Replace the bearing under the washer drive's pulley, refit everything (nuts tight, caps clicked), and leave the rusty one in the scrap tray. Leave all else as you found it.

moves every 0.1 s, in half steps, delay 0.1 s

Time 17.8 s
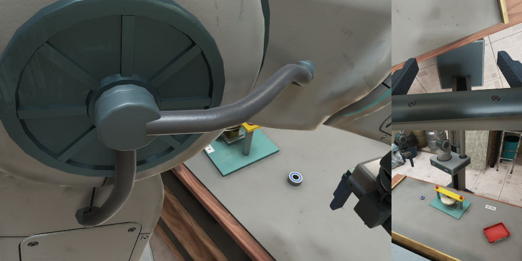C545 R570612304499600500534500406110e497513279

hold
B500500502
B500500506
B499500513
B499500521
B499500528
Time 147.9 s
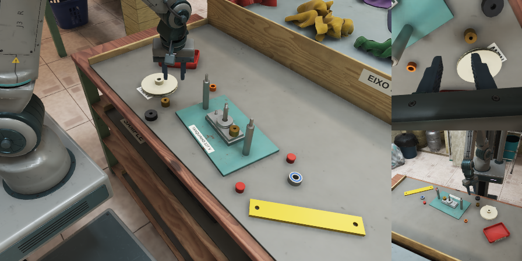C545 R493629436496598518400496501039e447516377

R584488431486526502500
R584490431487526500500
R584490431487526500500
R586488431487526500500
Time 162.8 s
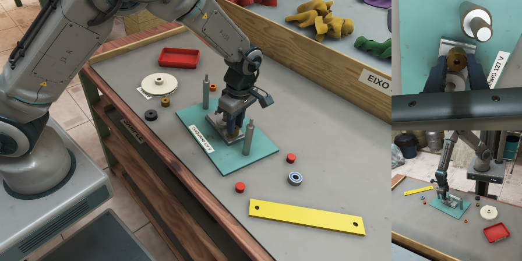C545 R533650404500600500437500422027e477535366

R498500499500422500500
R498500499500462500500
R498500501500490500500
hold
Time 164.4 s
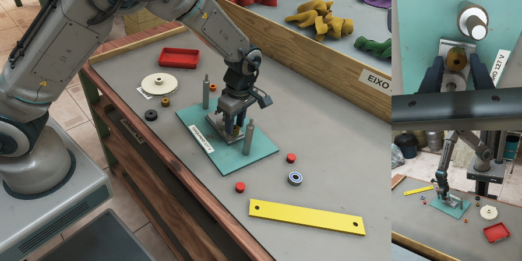C545 R533650404500600500422500438036e477534368

R500498500500602500500
R500500500500600500500e490496528
R500500500502600499500
R500500500502578499500
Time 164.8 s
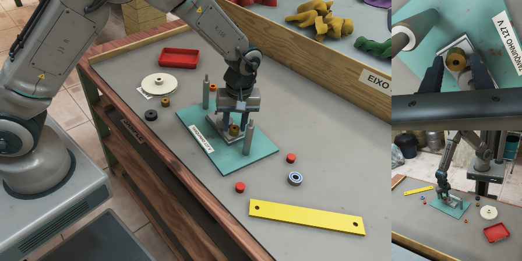C545 R533650404500600499400500508036e474533375

R500498500500538500500
hold
hold
R500500500500500500464
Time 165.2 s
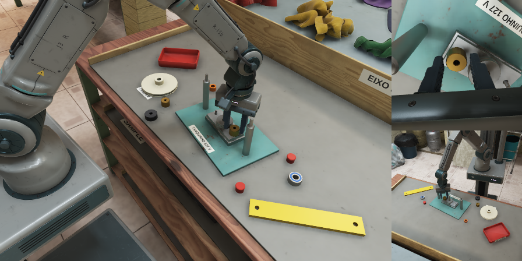C545 R533650404500600500410500543036e473533378

hold
hold
hold
R498500501500476500500
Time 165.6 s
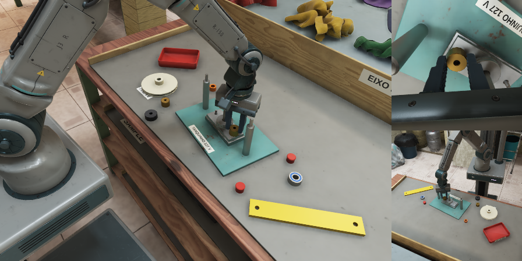C545 R533650404500600500410500543027e473533378

R498500501500436500500
R498500501500408500500e511504467
R498500501500400500500
R498500501500398500500
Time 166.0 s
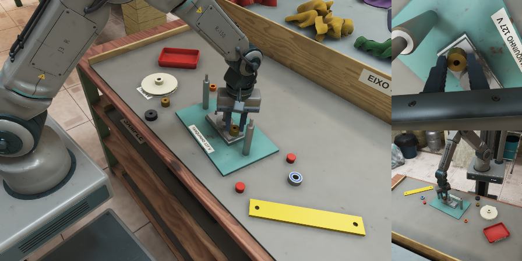C545 R533650404500600500400500496027e474533375

R498500501500398500500
R498500501500398500500e514508463
R498500501500398500500
R498502501500398500500
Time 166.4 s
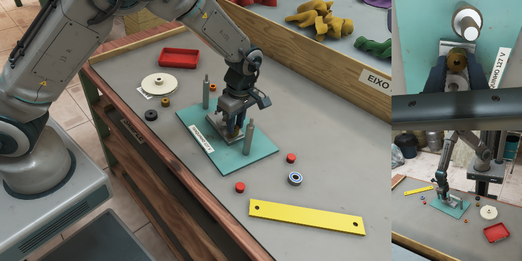C545 R533650404500600500437500422027e477535366

R498502501500398500500e512514463
R498500501500422500510
R496502499500462500509
R498502501
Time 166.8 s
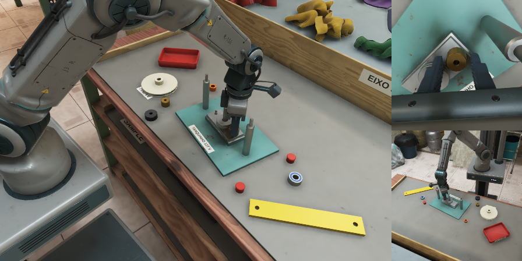C545 R533650404500600500485500401037e479537361

hold
R500500500500522500500
R500498500500562500500
R500498500500590500500e490488528
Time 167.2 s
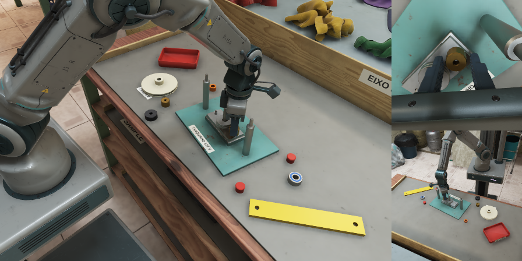C545 R533650404500600500474500403036e479537361

R500500500500600500500
R499500498500600500500
R500500500500600500500
R500500500500602500500e490494528
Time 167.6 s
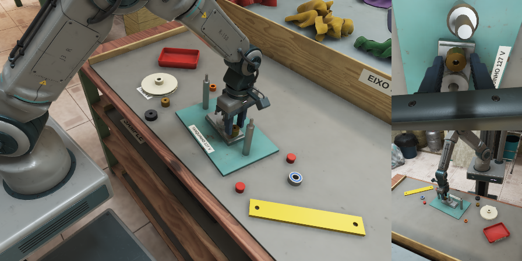C545 R533650404500600500416500445036e476534368

R500500500502602499500
R500500500502600499500
R500498500500600500500
R500498500500578500500
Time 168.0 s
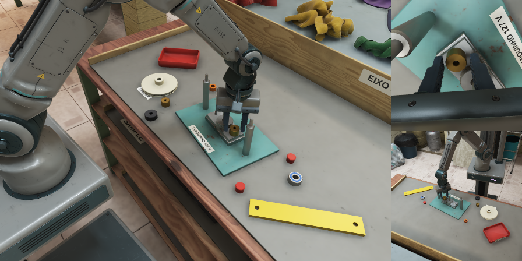C545 R533650404500600500402500518036e474533375

R500500500500538500500
hold
hold
R500500500500500500464
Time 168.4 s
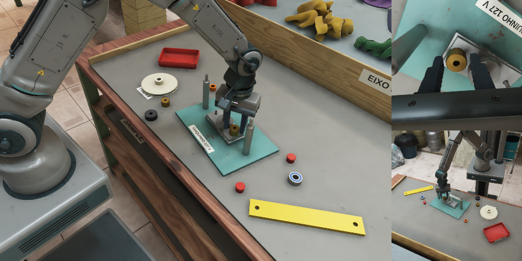C545 R533650404500600500410500543036e473533379

hold
hold
hold
R500500500500476500500
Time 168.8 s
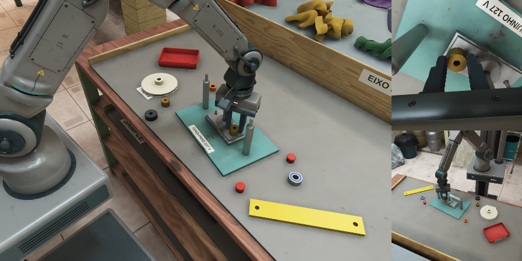C545 R533650404500600500410500543027e473533379

R498500501500436500500e509502474
R498500501500410500500
R498500501500400500500
R498500501500398500500e513508465
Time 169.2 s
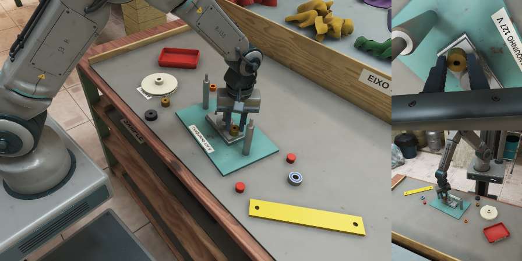C545 R533650404500600500400500496027e474533375

R498500501500398500500
R498500501500398500500
R498500501499398498500e513510465
R498500501499398498500
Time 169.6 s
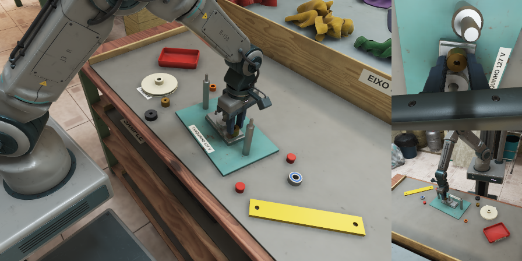C545 R533650404500600500430500429027e477535368

R498500501500400500500
R498500501500422500500
R498500499500460500500
hold
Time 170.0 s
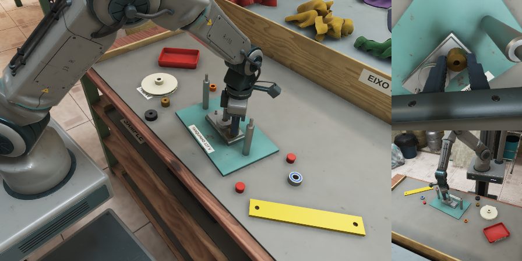C545 R533650404500600500486500401027e479537361

hold
R498500499500502500510
R498500501500502500509
R498500501500500500500
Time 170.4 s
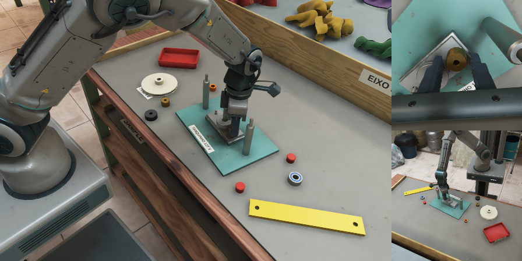C545 R533650404500600500487500401037e479537361

hold
R500500500500508500500
R500500500500542500500e497496509
R500500500500578500500
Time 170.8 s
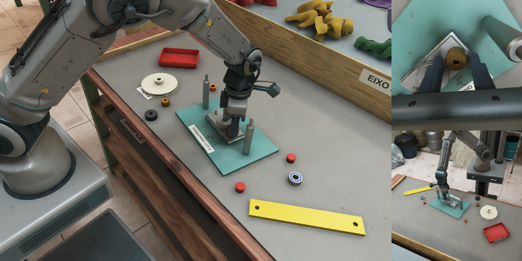C545 R533650404500600500481500402036e479537361

R500500500500598500500
R500498500500602500500
R500498500501600502500e490492528
R500500500500600500500
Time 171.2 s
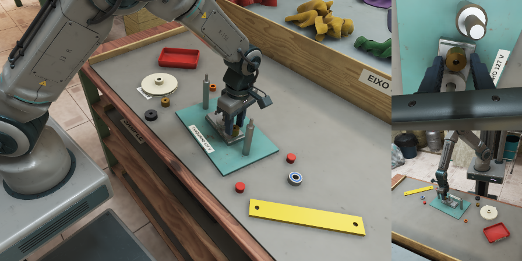C545 R533650404500600500421500438036e477534368

R500500500500600500500
R500500500500600500500e490494528
R499500498500600500500
R501500498500594500500
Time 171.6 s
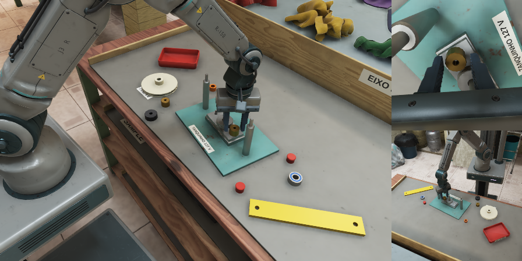C545 R533650404500600500400500508036e474533374

R501500502500560500500
hold
hold
R500498500500500500463
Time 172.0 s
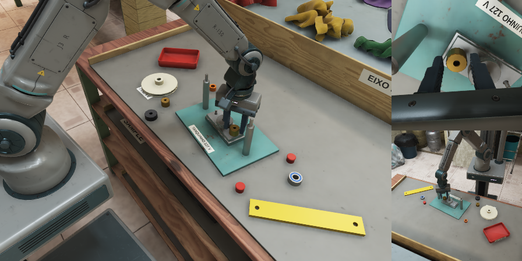C545 R533650404500600500410500543036e473533378

hold
R500500500
hold
R500500500500492500500
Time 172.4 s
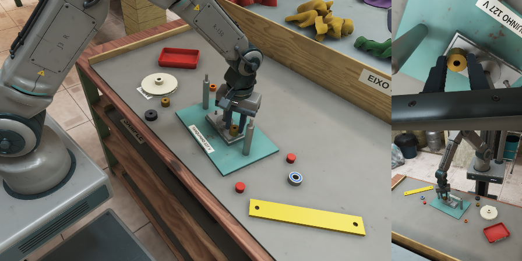C545 R533650404500600500410500543027e473533378

R498500501500458500500
R498500501500420500500e508502471
R498500501500402500500
R498500501500400500500
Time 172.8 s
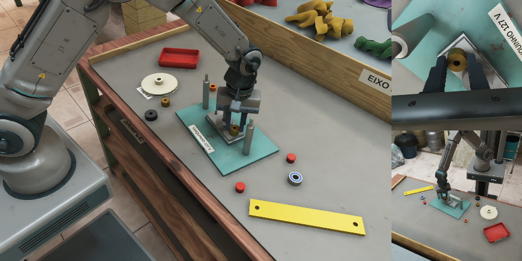C545 R533650404500600500400500495027e474533374

R498500501500400500500
R498500501500398500500e512508463
R498500501500398500500
R498500501500400500500
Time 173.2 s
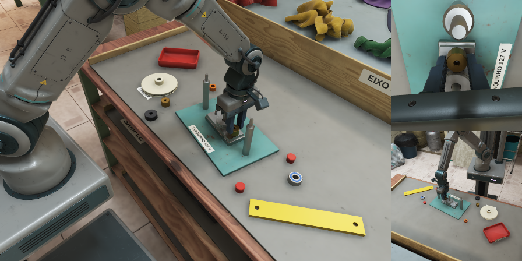C545 R533650404500600500424500435027e476534369

R498500501500400500500e514512463
R498500501500406500510
R498500501500440500509
hold
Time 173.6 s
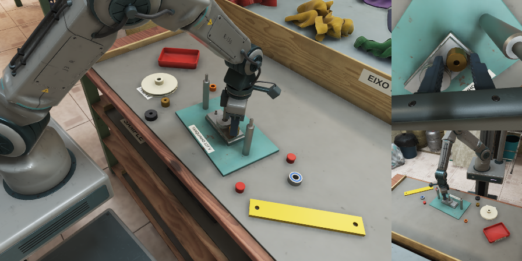C545 R533650404500600500483500402037e479537361

hold
R499500498500508500500
R499500498500542500500
R500500500502578499500
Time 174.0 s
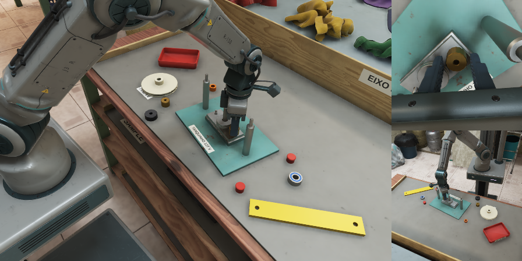C545 R533650404500600500481500402036e479537361

R501500502502596499500e490490528
R500500500500600500500
R500500500501602502500
R500500500500602500500
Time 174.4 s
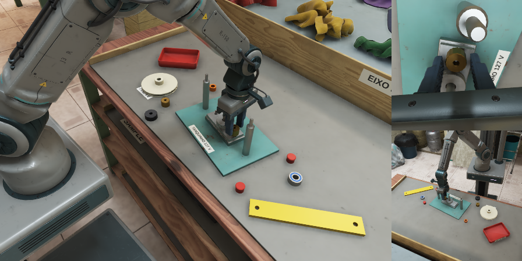C545 R533650404500600500422500438036e477535367

R500498500500600500500e488492531
R498498501500600500500
R499500498500600500500
R500500500500594500500
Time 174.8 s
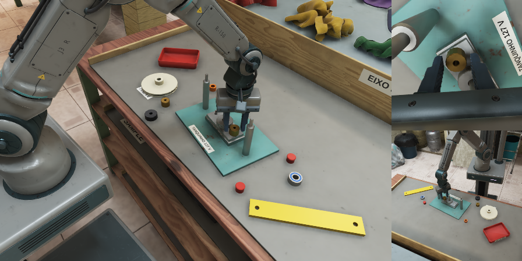C545 R533650404500600500402500517036e474533376

R500500500500560500500
hold
hold
R500500500500500500464
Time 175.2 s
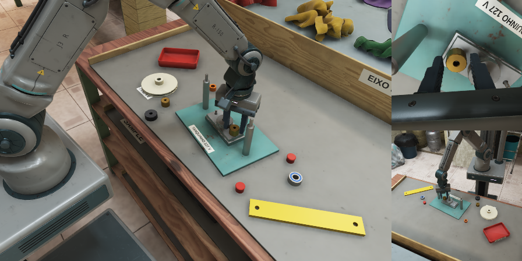C545 R533650404500600500410500543036e473533379

hold
hold
hold
R500500500500492500500e503500489
R500500500500458500500
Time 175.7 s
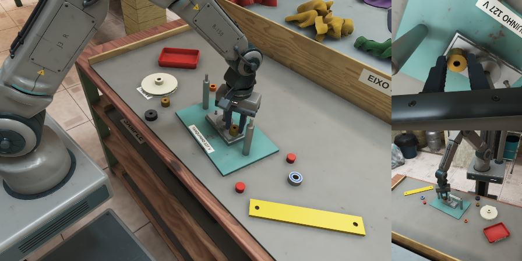C545 R533650404500600499409500542028e473533378

R500500500500420500500
R498500501500402500500
R498500501500400500500
R498500501500400500500e512508463
